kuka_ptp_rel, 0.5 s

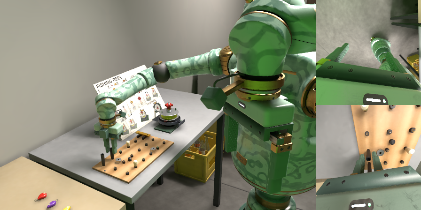R joints 79 43 -89 69 -124 91 131, 554 -334 54, 0 1 -100, -76 65 1, 22. L joints -3 132 18 105 164 -102 55, 391 372 401, 0 0 -100, 0 -100 0, 110. Torso joints 365. Base. Camera 639 707 670, -25 -89 -38, -96 29 -4

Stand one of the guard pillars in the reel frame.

R: PTP_REL {A1 -0.12, A2 -0.03, A3 0.02, A4 0.04, A5 -0.03, A6 -0.03, A7 0.38}
R: GRIP(8.4)
